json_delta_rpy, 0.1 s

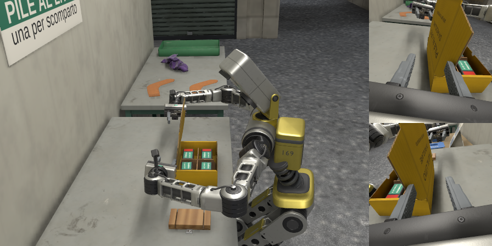R 464 -83 157, -31 94 -16, 94 33 11, 52. L 384 272 157, 12 -98 -15, -99 -11 -11, 52. Base. Camera -86 1476 933, 28 -86 -43, -96 -29 -4

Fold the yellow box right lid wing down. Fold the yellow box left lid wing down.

{"right": {"position": {"x": -12.4, "y": 0.3, "z": -0.7}, "rotation": {"roll": 0.4, "pitch": -4.0, "yaw": 0.9}, "grip": 0.47}, "left": {"position": {"x": -11.3, "y": -4.7, "z": -1.6}, "rotation": {"roll": 0.8, "pitch": -3.7, "yaw": -1.0}}}
